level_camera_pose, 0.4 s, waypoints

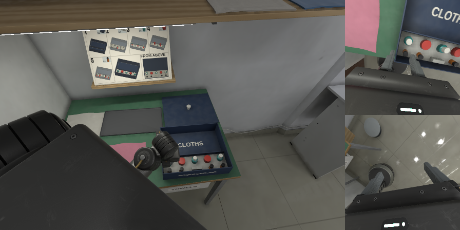R 649 460 -81, 9 98 20, 91 0 -42, 110. L -31 710 311, -2 99 12, 100 1 9, 40. Base. Head 38 50. Camera 830, 0 77 64, 100 0 0
R662615230509598520591500458110 L492677328498599512600501509040 B500500500 E500500

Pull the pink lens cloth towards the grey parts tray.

R668633228532584543595475480110 L492677328497599512600501509040
